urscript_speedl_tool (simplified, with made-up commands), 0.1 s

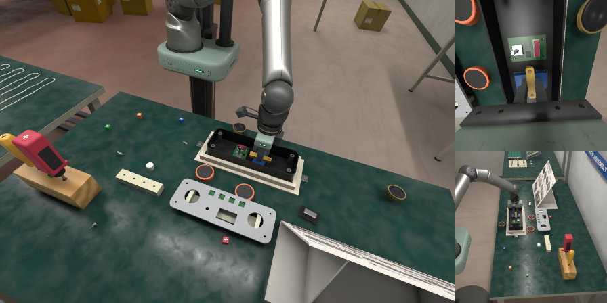R 141 514 432, 0 100 0, 35 0 94, 15. Base. Camera 550, 5 76 65, 100 -6 0

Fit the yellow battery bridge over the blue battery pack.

speedl(in_tool([0.000, -0.002, 0.003, 0.00, 0.00, 0.00]), a=5)
rq_move(186)
set_base([0.000, 0.000, 0.00])
